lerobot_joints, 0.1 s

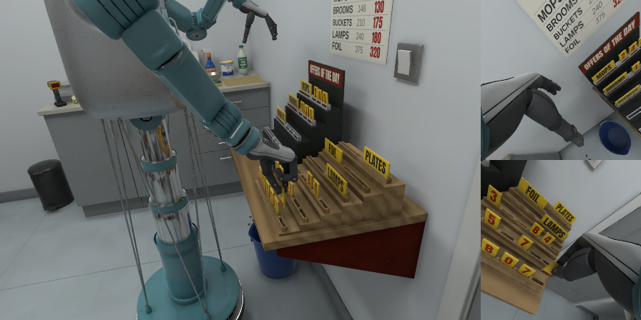R joints 41 79 -100 108 -21 -35 114, 324 -421 114, 9 -1 -100, 99 -10 9, 0, tips 15 38 125, 16 52 126, 6 44 69. L joints 48 46 -38 129 43 -101 53, 432 220 398, 0 0 -100, -100 0 0, 96, tips 15 12 123, 21 -106 124, 4 -106 125. Torso joints 542. Base. Camera 164 -1015 479, 11 90 -42, 98 -16 -9
{"right_j1.pos": 40.7, "right_j2.pos": 78.9, "right_j3.pos": -100.0, "right_j4.pos": 107.7, "right_j5.pos": -20.8, "right_j6.pos": -34.9, "right_j7.pos": 114.2, "right_grip.pos": 0, "right_thumb_x.pos": 14.8, "right_thumb_y.pos": 38.2, "right_thumb_z.pos": 125.0, "right_index_x.pos": 16.4, "right_index_y.pos": 52.5, "right_index_z.pos": 125.9, "right_middle_x.pos": 6.5, "right_middle_y.pos": 43.9, "right_middle_z.pos": 68.7, "left_j1.pos": 47.7, "left_j2.pos": 46.3, "left_j3.pos": -38.4, "left_j4.pos": 128.8, "left_j5.pos": 42.6, "left_j6.pos": -100.8, "left_j7.pos": 53.3, "left_grip.pos": 100, "left_thumb_x.pos": 15.2, "left_thumb_y.pos": 12.0, "left_thumb_z.pos": 123.1, "left_index_x.pos": 21.2, "left_index_y.pos": -105.7, "left_index_z.pos": 124.2, "left_middle_x.pos": 4.1, "left_middle_y.pos": -106.2, "left_middle_z.pos": 125.3, "t1.pos": 542.3, "forward.pos": 0.0, "left.pos": 0.0, "turn_left.pos": 0.0}

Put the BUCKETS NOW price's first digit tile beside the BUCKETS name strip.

{"right_j1.pos": 45.8, "right_j2.pos": 82.4, "right_j3.pos": -98.5, "right_j4.pos": 118.0, "right_j5.pos": -8.2, "right_j6.pos": -39.8, "right_j7.pos": 101.8, "right_grip.pos": 0, "right_thumb_x.pos": 15.2, "right_thumb_y.pos": 46.3, "right_thumb_z.pos": 121.9, "right_index_x.pos": 17.4, "right_index_y.pos": 45.1, "right_index_z.pos": 123.2, "right_middle_x.pos": 6.5, "right_middle_y.pos": 43.9, "right_middle_z.pos": 65.7, "left_j1.pos": 47.7, "left_j2.pos": 46.3, "left_j3.pos": -38.4, "left_j4.pos": 128.8, "left_j5.pos": 42.6, "left_j6.pos": -100.8, "left_j7.pos": 53.3, "left_grip.pos": 100, "left_thumb_x.pos": 15.2, "left_thumb_y.pos": 12.0, "left_thumb_z.pos": 123.1, "left_index_x.pos": 21.2, "left_index_y.pos": -105.7, "left_index_z.pos": 124.2, "left_middle_x.pos": 4.1, "left_middle_y.pos": -106.2, "left_middle_z.pos": 125.3, "t1.pos": 542.3, "forward.pos": 0.0, "left.pos": 0.0, "turn_left.pos": 0.0}
